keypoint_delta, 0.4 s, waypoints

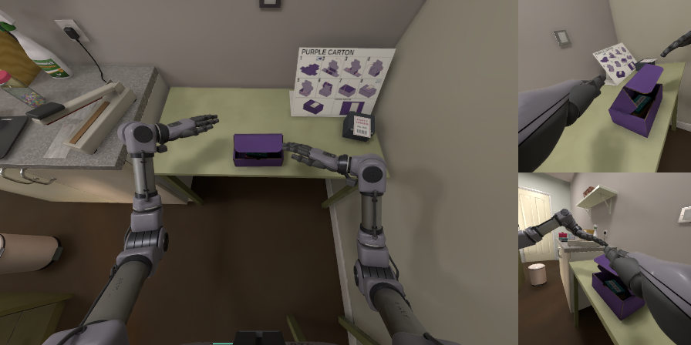R 138 566 256, -63 76 -17, -61 -35 71, 29, tips 56 104 74, 30 143 97, 5 153 102, -20 145 97, -44 122 85. L -214 563 381, 43 90 -1, -56 26 -78, 29, tips 56 -103 74, 30 -141 101, 5 -154 102, -20 -145 98, -44 -122 85. Base. Head 0 66. Camera 1511, 0 91 41, 100 0 0

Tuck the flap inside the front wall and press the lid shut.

R484500483530523531522521506t500500500i500500500m500500500r500500500l500500500 L511502487459512535475509520t500500500i500498496m500500501r500500500l500500500 B500500500
